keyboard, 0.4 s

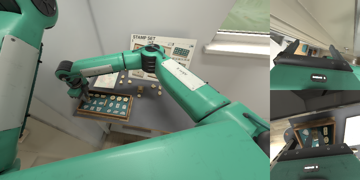R -294 490 320, 0 100 0, 16 0 99, 20. L -328 -220 40, -66 53 -54, 1 72 70, 110. Base. Head -12 52. Camera 547, 0 79 61, 100 0 0

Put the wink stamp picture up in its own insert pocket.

R> d1 f4 x6
